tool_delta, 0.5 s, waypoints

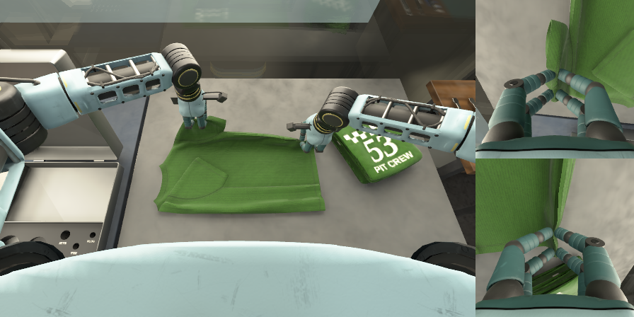R 219 615 356, 0 98 20, 0 -20 98, 0, tips 18 -10 129, 19 7 128, -19 8 128, -19 -8 128. L -118 562 398, 0 99 11, 0 11 -99, 0, tips 19 9 128, 19 -6 127, -19 -8 128, -19 8 128. Base. Head 0 64. Camera 659, 0 90 43, 100 0 0

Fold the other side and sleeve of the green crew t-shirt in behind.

R500482489483500500500t500526483i500465471m500463470r500536471 L500549474510500500500t500475484i500534473m500536471r500464471 B500500500
